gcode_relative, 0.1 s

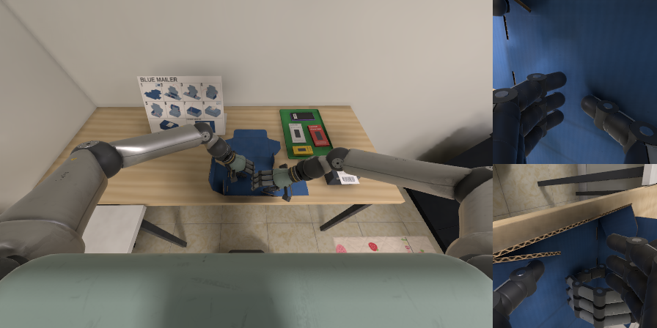R 428 -61 73, 2 74 -67, 0 67 74, 63, tips 0 -41 144, 23 40 147, 0 40 147, -23 40 147. L 514 -7 24, -1 -50 -87, 4 87 -50, 16, tips 0 15 143, 23 -18 146, 0 -18 147, -23 -18 147. Base. Head 0 56. Camera 121 -1 698, 56 0 -83, 0 -100 0

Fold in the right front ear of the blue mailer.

T1 G91 G1 X0.0 Y0.0 Z0.0 A0.0 B0.0 C0.0 S62.3
T2 G91 G1 X0.0 Y0.0 Z0.0 A0.0 B0.0 C0.0 S51.8
